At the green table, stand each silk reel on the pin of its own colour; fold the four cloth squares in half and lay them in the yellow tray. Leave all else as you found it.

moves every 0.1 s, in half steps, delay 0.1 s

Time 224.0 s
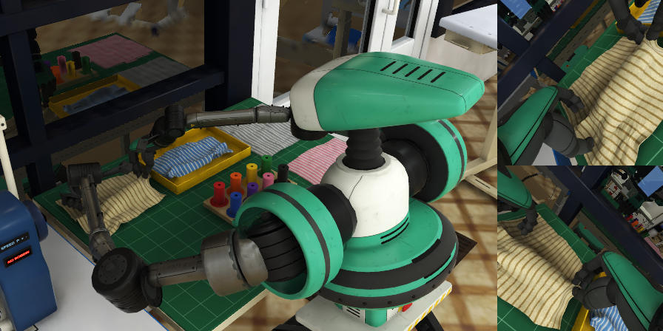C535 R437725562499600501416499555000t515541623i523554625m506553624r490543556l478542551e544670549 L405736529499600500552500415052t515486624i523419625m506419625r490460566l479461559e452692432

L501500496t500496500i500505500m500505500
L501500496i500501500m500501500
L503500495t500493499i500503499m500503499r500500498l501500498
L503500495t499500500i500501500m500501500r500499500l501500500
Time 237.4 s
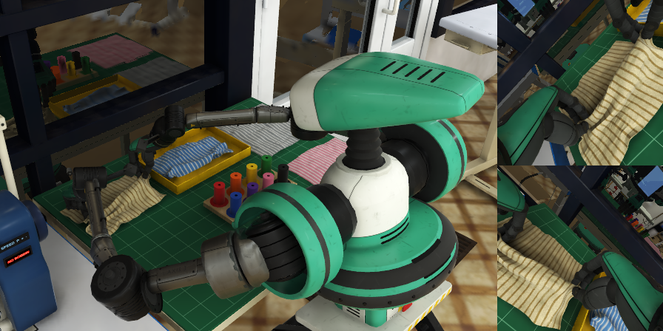C535 R437725562499600501416499555000t515541623i523554625m506553624r490543556l478542551e544670549 L407736527499600501555501417000t517460623i524446625m506446624r490457556l478458551e453694428

L500486500
L500482500
L498480500
L498480502
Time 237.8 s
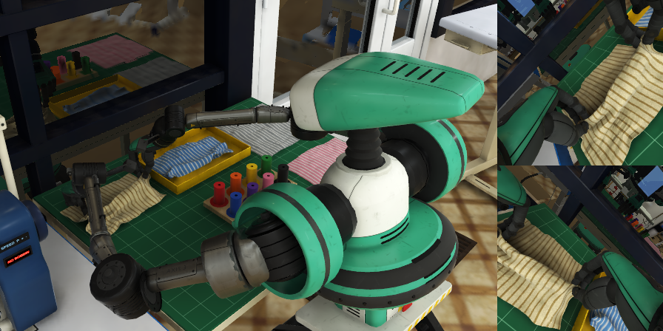C535 R437725562499600501416499555000t515541623i523554625m506553624r490543556l478542551e544670549 L407733527499600501555501417000t517460623i524446625m506446624r490457556l478458551e452693428

L498480502
L500478502
L500480500
L500482500
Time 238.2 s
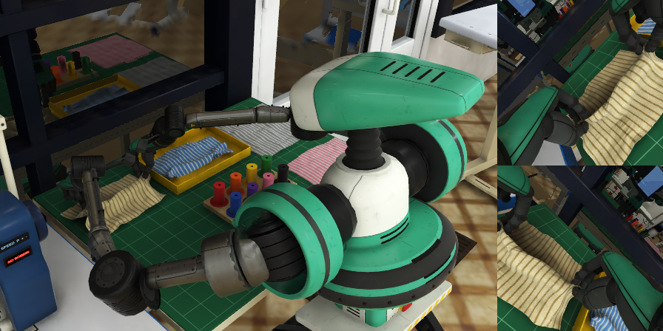C535 R437725562499600501416499555000t515541623i523554625m506553624r490543556l478542551e544670549 L407728527499600501555501417000t517460623i524446625m506446624r490457556l478458551e452691429

L498484500
L500488500
L500492500
hold
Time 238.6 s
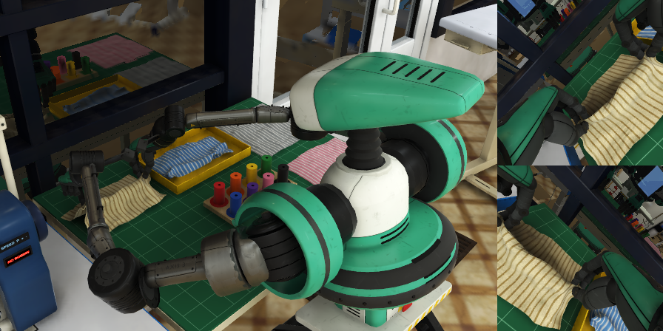C535 R437725562499600501416499555000t515541623i523554625m506553624r490543556l478542551e544670549 L407726527499600501555501417000t517460623i524446625m506446624r490457556l478458551e451690429

hold
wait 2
R500494500 L500494500
R502488500 L500488500500498502500
R502482502500498502500 L500482500
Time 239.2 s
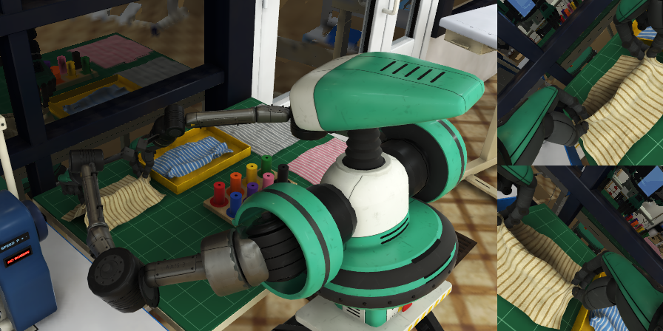C535 R437725562499600501416499555000t515541623i523554625m506553624r490543556l478542551e544670549 L406725528499600501556501417000t517460623i524446625m506446624r490457556l478458551e451690430

R502476502502498502500 L500478498
R503470504502498502500 L498468498502498502500
R503464504 L498462498502496502500
R503458504502496502500 L498458498
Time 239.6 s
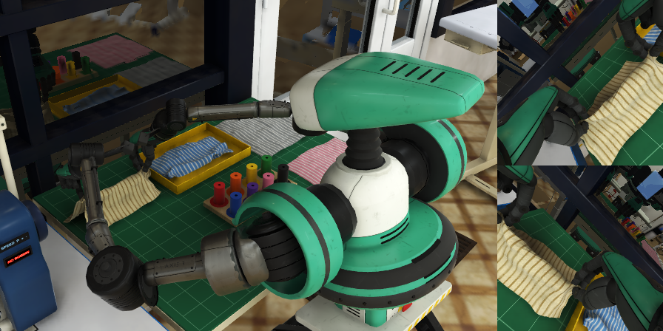C535 R438718563498600502416497554000t515541623i523554625m506553624r490543556l478542551e545667551 L406718527498600502557503418000t517460623i524446625m506446624r490457556l478458551e451688429

R502456502 L498456498500496502500e494480501
R505454503502496502500 L498454500503496504500e494480499
R505454505502496502500 L500454502
R505456507503498504500 L503456504503500504500
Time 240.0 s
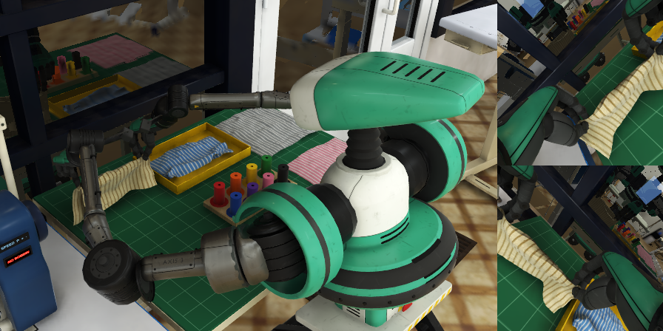C535 R439710564496600504414495551000t515541623i523554625m506553624r490543556l478542551e546664553 L405710527496600503559505420000t517460623i524446625m506446624r490457556l478458551e450685429

R505454507503500504500 L503456508505500503500
R507456507505502503500 L503454508505500503500
R507456507505502503500 L505454509503502506500
R505460507505500503500 L505460509503502506500
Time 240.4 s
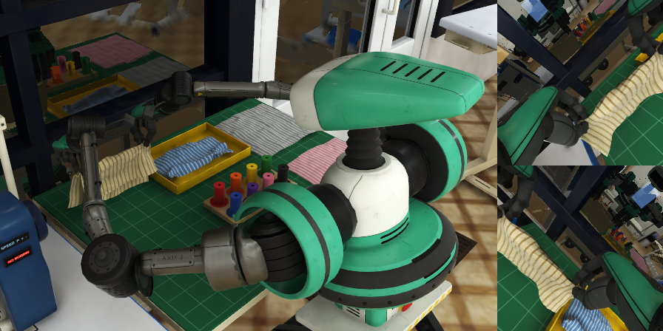C535 R440699566493600507415491551000t515541623i523554625m506554624r490543556l478542551e549659555 L406699529493600506558509419000t517460623i524446625m506446624r490457556l478458551e449682431

R505462507503500504500 L503464508505500503500
R505468505503502504500 L503468506503500504500
R505474505503502504500 L503472506503502504500
R503480504 L503480504
